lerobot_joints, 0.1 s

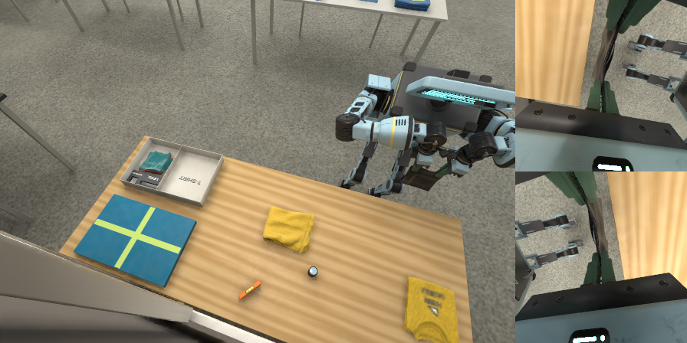R joints 136 21 -73 107 108 -98 -1, 417 -21 215, -1 15 -99, 100 1 -1, 4. L joints 151 32 -91 112 118 -86 -8, 416 75 214, 0 -14 -99, -100 -2 0, 4. Torso joints 315. Base. Camera 1205 -436 1136, -50 -20 -84, -34 94 -2
{"right_j1.pos": 135.5, "right_j2.pos": 20.9, "right_j3.pos": -73.4, "right_j4.pos": 106.7, "right_j5.pos": 108.3, "right_j6.pos": -97.8, "right_j7.pos": -0.6, "right_grip.pos": 4, "left_j1.pos": 150.6, "left_j2.pos": 31.8, "left_j3.pos": -90.7, "left_j4.pos": 112.5, "left_j5.pos": 118.1, "left_j6.pos": -85.9, "left_j7.pos": -7.7, "left_grip.pos": 4, "t1.pos": 315.4, "forward.pos": 0.0, "left.pos": 0.0, "turn_left.pos": 0.0}

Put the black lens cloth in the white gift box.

{"right_j1.pos": 135.5, "right_j2.pos": 20.9, "right_j3.pos": -73.4, "right_j4.pos": 106.6, "right_j5.pos": 108.3, "right_j6.pos": -97.8, "right_j7.pos": -0.6, "right_grip.pos": 0, "left_j1.pos": 150.6, "left_j2.pos": 31.8, "left_j3.pos": -90.7, "left_j4.pos": 112.5, "left_j5.pos": 118.1, "left_j6.pos": -85.9, "left_j7.pos": -7.8, "left_grip.pos": 3, "t1.pos": 315.4, "forward.pos": -0.1, "left.pos": -9.8, "turn_left.pos": 0.0}
